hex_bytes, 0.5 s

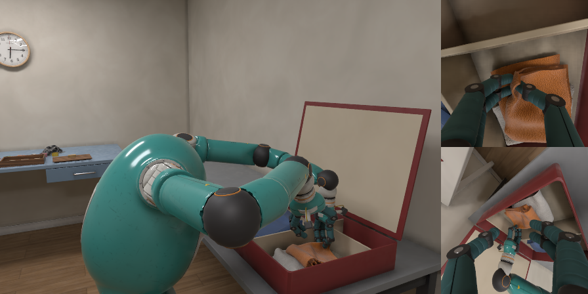R 264 389 847, 37 82 44, -93 28 24, 50, tips 0 -34 145, 12 33 147, -12 33 146. L 368 552 1074, 0 100 -1, 18 -1 -98, 1, tips 0 8 143, 12 -9 145, -12 -10 145. Base. Camera 608, 0 18 98, 100 0 0

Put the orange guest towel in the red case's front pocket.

8008008008008008009B58008008008008008008008008008147467B98927D66BAFFF800800800800800800800800800800800800
